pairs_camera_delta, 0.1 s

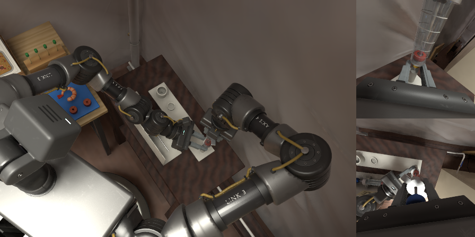R 118 53 1108, -10 35 93, 83 54 -11, 41. L 100 96 1226, 85 39 35, -26 90 -36, 26. Base. Camera 1248, 10 -35 -93

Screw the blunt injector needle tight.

R: position x=+0 y=+0 z=-1 rotation rx=+0.0 ry=+0.1 rz=+0.1 grip=-10 | L: position x=+0 y=+0 z=+0 rotation rx=+0.0 ry=+0.1 rz=+0.0 grip=-26 | base forward=+0 left=+0 turn_left=+0.0
